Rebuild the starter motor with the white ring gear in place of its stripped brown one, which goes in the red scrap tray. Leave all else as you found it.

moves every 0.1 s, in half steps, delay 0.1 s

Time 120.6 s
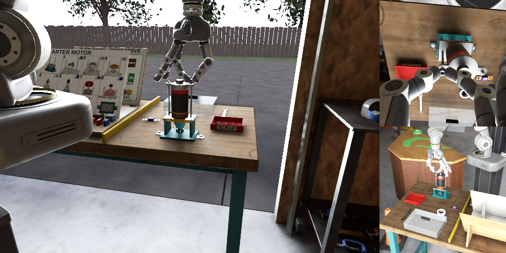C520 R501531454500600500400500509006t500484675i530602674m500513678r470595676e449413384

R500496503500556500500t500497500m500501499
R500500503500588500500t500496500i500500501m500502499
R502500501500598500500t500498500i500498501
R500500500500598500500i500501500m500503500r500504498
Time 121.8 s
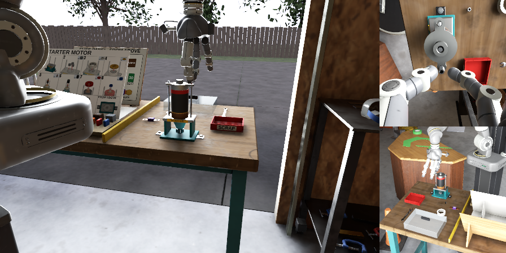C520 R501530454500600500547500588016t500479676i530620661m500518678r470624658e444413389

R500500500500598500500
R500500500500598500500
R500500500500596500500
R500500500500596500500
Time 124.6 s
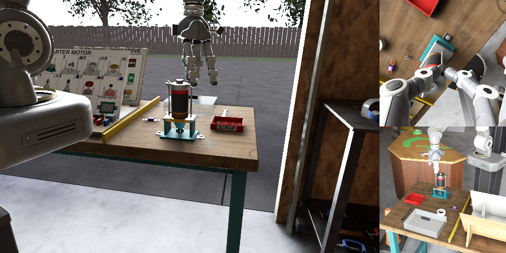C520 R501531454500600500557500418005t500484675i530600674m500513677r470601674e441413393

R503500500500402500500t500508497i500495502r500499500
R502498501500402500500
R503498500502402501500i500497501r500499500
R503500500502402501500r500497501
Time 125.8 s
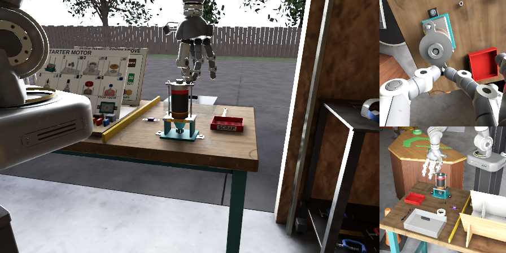C520 R501531454500600500534500594005t500484675i530594676m500512677r470594676e446413388

R503500500500402500500
R502500501500402500500
R502500501500402500500
R502500501500402500500
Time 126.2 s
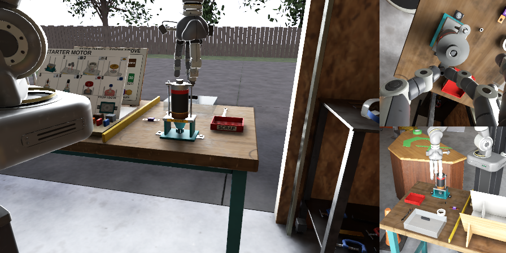C520 R501531454500600500460500592005t500484675i530594676m500512677r470594676e447413387

R502500501500402500500
R502500501500402500500
R502500501500402500500
R502500501500412500500t500506498m500492497
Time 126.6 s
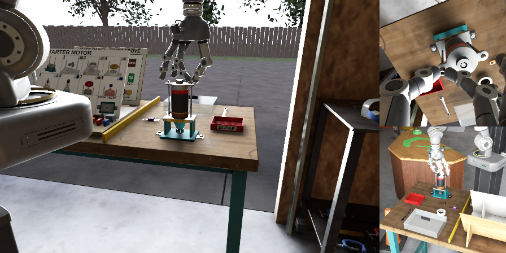C520 R501530454500600500405500530005t500484675i530594676m500513677r470594676e448413386

R502498501500448500500t500502499m500497499
R502496501500492500500t500499500m500501500
R500496500500542500500t500497500m500501499
R499498502500578500500t500496500m500502499
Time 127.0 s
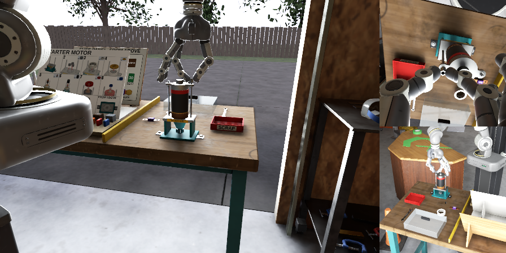C520 R501530454500600500402500521008t500483675i530594676m500515678r470594676e448413385

R499500502500590500500t500496500
R502500501500590500500t500503501i500531481m500498501r500531481
R501504498500590500500t500504499i500529482m500496499r500529482
R500506500500582500500t500503500i500523484m500498501r500523484
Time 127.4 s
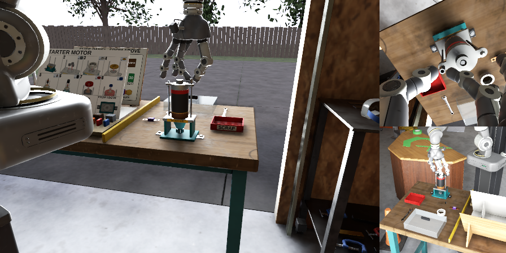C520 R501530454500600500432500573010t500482676i530611668m500515678r470611668e447413387

R500504500500548500500t500502499i500507494m500497499
Rt500505498i500498502m500492497r500502498
Rt500509496i500492506m500487494r500497503
Rr500493505
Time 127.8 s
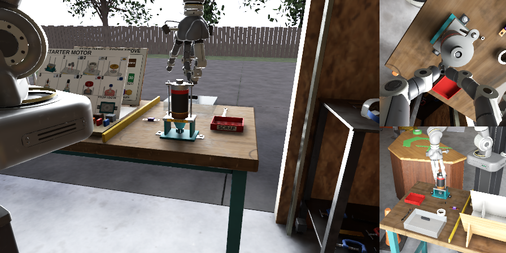C520 R501531454500600500457500590007t500484675i530622659m500513677r470620662e447413388

R497500500500490500500i500492506m500487495r500493506
R496498499500454500500t500508497i500492505m500488495r500492505
R496496499500418500500i500492505r500492505e507500488
R496496499500404500500i500492505r500492505
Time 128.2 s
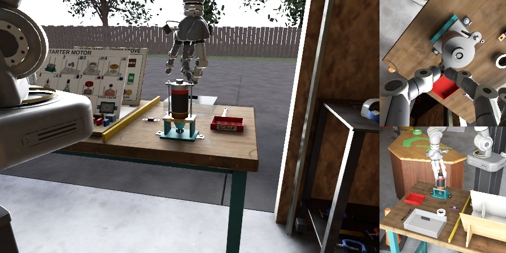C520 R501530454500600500437500577005t500484675i530611667m500513677r470610668e447413386

R497496498500402500500i500492505r500492505
R498496499500400500500i500492504r500492504
R500494500500410500500i500492504
R501490498500448500500i500493504r500496502
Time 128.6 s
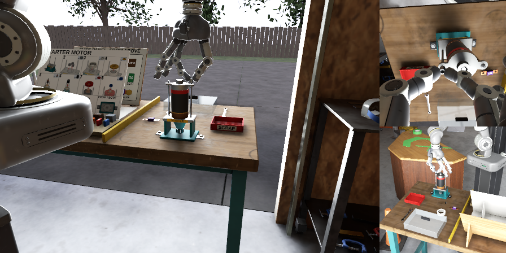C520 R500529454500600500400500505003t500485675i530600673m500511676r470599674e449413384

R501486498t500505498m500492497r500496502
R501490498t500501500i500501500m500498500r500500499
Ri500504498r500503498
Rt500495502i500528481m500505503r500528481
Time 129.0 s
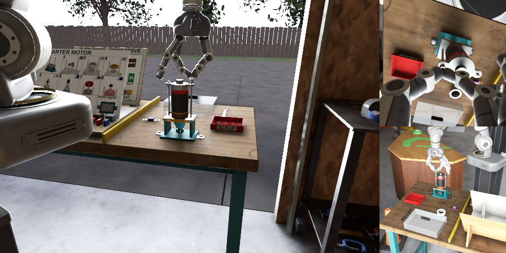C520 R501527454500600500400500499000t500488674i530597675m500508675r470597675e448413384

Rt500499501i500525484m500500501r500525484
Rt500492502i500516489m500510502r500516489
Rt500493501i500507494r500507494
hold
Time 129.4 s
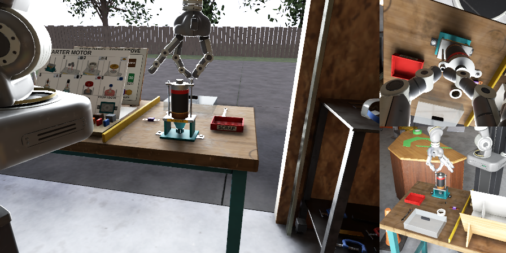C520 R501527454500600500400500499010t500482676i530622659m500516678r470622659e448413384

hold
hold
hold
R500486500
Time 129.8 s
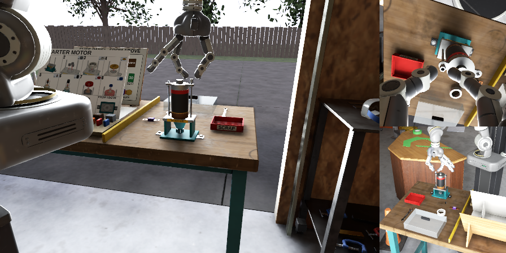C520 R501527454500600500400500499017t500479676i530625657m500519678r470624657e448413384

R500470500500504500500
R500458500500526500500
R500458500499552502500
R500474500499576502500
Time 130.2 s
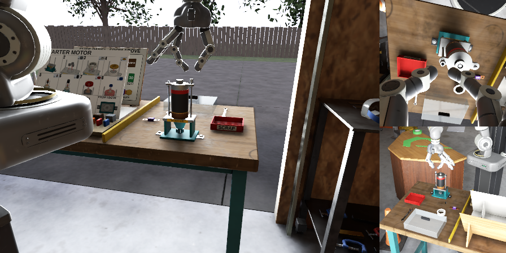C520 R501519454500600500402500519017t500479676i530625657m500519678r470625657e444411383

R500492500500592500500
R500500500500596500500
R500502500500596500500
R500502500500598500500
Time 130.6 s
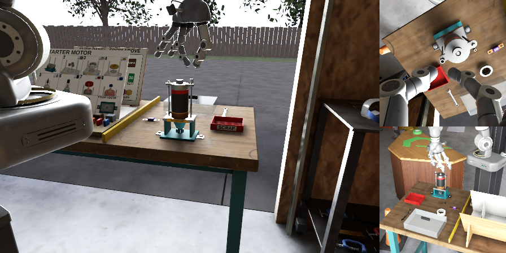C520 R501518454500600500440500580017t500479676i530625657m500519678r470625657e442411384

R500502500500598500500
R500502500500596500500
R500502500500596500500
R500502500500596500500
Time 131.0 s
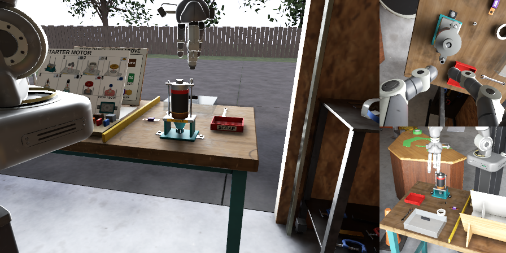C520 R501519454500600500511500599017t500479676i530625657m500519678r470625657e442411385

R500502500500596500500
R500502500500598500500
R501502498501598498500
R500502500501596498500
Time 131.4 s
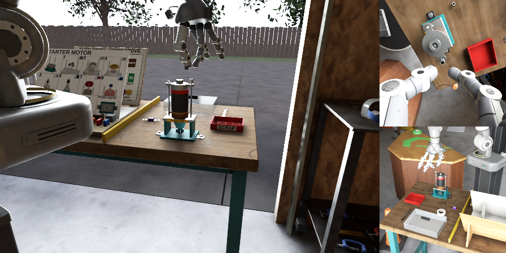C520 R501519454500600500576500565017t500479676i530625657m500519678r470625657e441411386

R500502500500596500500
R500502500500598500500
R500502500500598500500e501500498
R500504500500594500500
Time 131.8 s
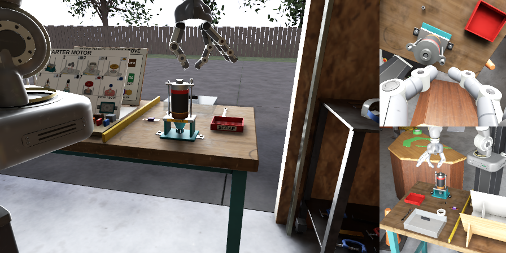C520 R501520454500600500600500495017t500479676i530625657m500519678r470625657e440411387

R503512500500590500500
R499530502500568500500
R500548500500542500500
R500544500500520500500
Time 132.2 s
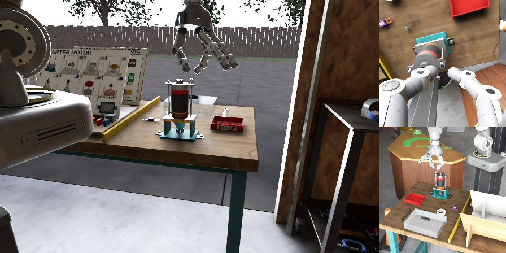C520 R501526454500600500584500446017t500479676i530625657m500519678r470625657e442412389

R500532500
R498516499
hold
hold
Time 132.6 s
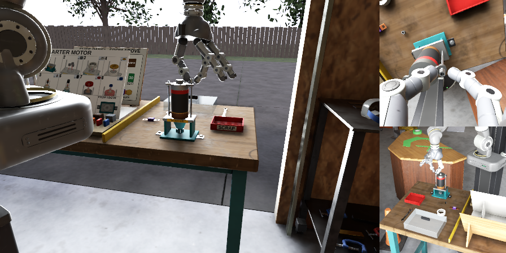C520 R501531454500600500583500444016t500479676i530625657m500519678r470625657e444413390

Rt500503500m500496500
Rt500504500m500495500
R500500500t500504500m500495500
Rt500500501m500499499
Rt500503499i500498502m500494498r500498502
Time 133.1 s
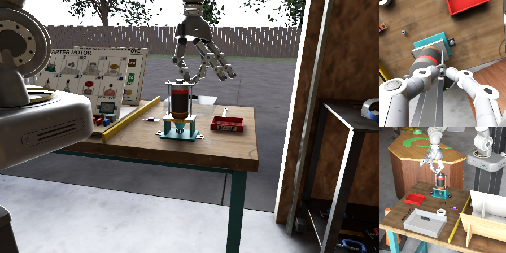C520 R501531454500600500583500444009t500482676i530625657m500515678r470625657e444413390

Rt500507497i500494505m500489495r500496504
R500500500501504498500t500510496i500493506m500485494r500493506
R500500500501532498500i500492506r500492506
R500498500500564500500t500508497i500492506r500492506
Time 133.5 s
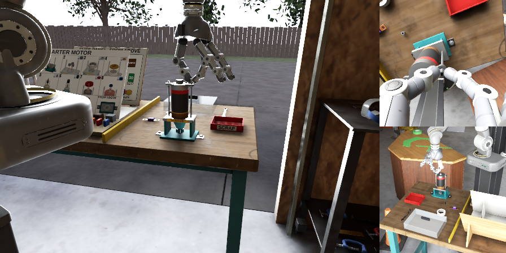C520 R501531454500600500576500435005t500484675i530618662m500512677r470618662e443413390

R500498500500580500500i500492506r500492506
R498500499500582500500i500492505r500492505
R497498500500582500500i500492505r500492505
R499498502500574500500i500492505r500492505
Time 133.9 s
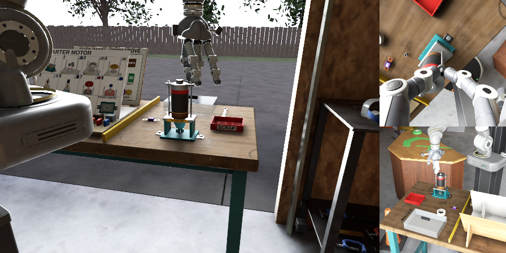C520 R501531454500600500517500401005t500484675i530607670m500512677r470607669e442413392

R499500502500512500500i500492505r500492505
R499500502500442500500i500492504r500492505
R499500502500408500500i500493504r500492504
R500500500500400500500i500494503
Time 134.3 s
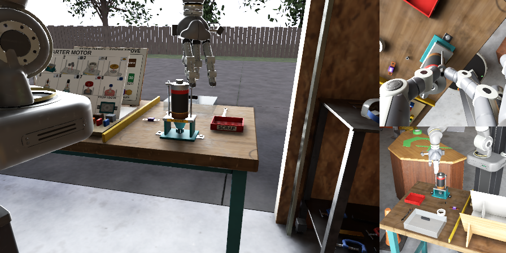C520 R501531454500600500548500412005t500484675i530599674m500512677r470599675e442413391

R500500500500400500500
R500500500500400500500r500498501
R500500500500402500500e513502490
R502500501500402500500
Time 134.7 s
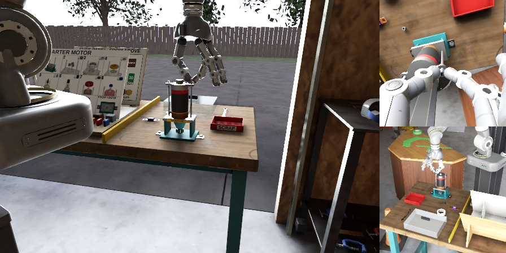C520 R501531454501600500598499479005t500484675i530595676m500512677r470595676e444413390

R502500501499402502500
R500498500499402502500
R500498500500402500500
R500498500500402500500
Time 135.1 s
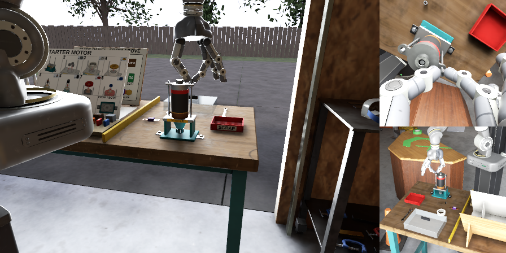C520 R501531454500600500590500544005t500484675i530595676m500512677r470595676e445413388

R502498501500402500500
R502498501500404500500
R500498500500402500500
R500498500500402500500
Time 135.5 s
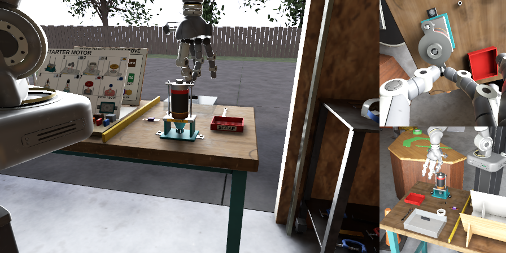C520 R501530454500600500535500594005t500484675i530595676m500512677r470595676e446413387

R502498501500402500500
R500498500499402502500
R498498499499402502500e514502488
R500500500500402500500
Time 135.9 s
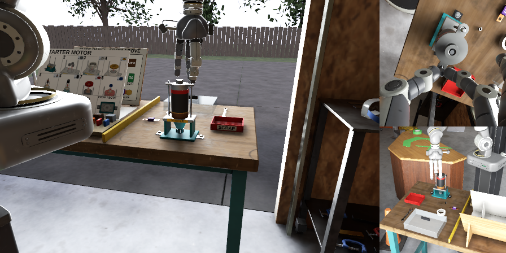C520 R501530454500600500452500588005t500484675i530595676m500512677r470595676e449413385

R500498500500416500500
R500488500500452500500
R500484500
hold
